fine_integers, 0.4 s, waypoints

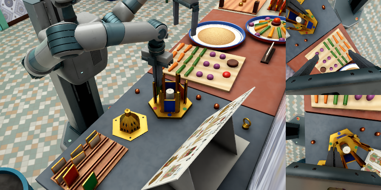R 533 66 102, 0 0 -100, 100 9 0, 3. L 482 340 241, 0 0 -100, -94 34 0, 128. Base. Camera 1076 -572 794, -53 52 -67, 75 66 -8
53257,6644,10201,-21234,-23133,45,283,48186,34012,24095,18040,-25692,-66,12800,0,0,0

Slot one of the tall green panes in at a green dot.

53184,6582,7629,-21289,-23188,48,0,48155,33983,24141,18040,-25699,-67,12800,21,-24,0
